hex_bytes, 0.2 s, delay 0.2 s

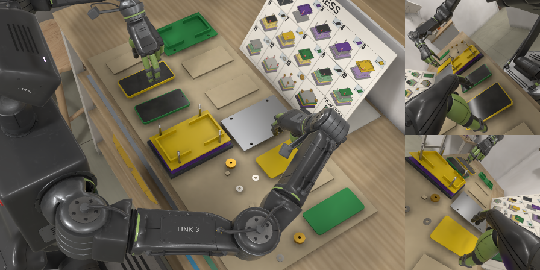R 215 1122 776, 9 99 6, -54 -1 84, 83, tips 15 -2 124, 23 96 125, 7 96 125, -10 41 66, -22 39 60. L -167 1119 1038, 0 100 0, -52 0 86, 89, tips 15 5 125, 24 -99 126, 7 -99 126, -10 -40 66, -22 -39 59. Base. Camera 1191, 0 81 58, 100 0 0

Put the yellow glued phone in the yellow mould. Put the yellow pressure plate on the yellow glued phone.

8277F490880080080021B8008008008008008008008008008008008008008008008058069007EA7F68003908017C17FB7FF8228048038298008008007FE800800800800800800
